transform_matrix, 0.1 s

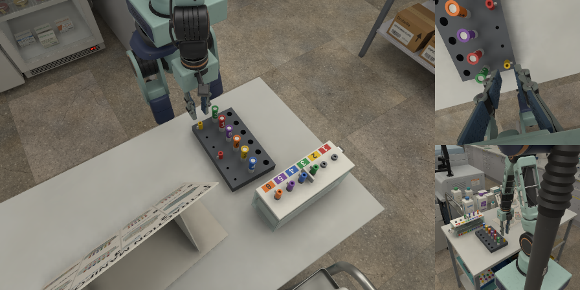R 374 -116 121, 1 -1 -100, -4 -100 1, 26. Base. Camera 839 -354 792, -43 28 -86, 54 84 0
matrix: 0.999 -0.042 0.007 0.374 -0.042 -0.999 -0.006 -0.116 0.008 0.006 -1.000 0.121; gripper: 0.026
base: 0.000 0.000 0.000

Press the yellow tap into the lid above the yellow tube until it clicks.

matrix: 0.999 -0.044 0.006 0.374 -0.044 -0.999 -0.007 -0.116 0.006 0.007 -1.000 0.119
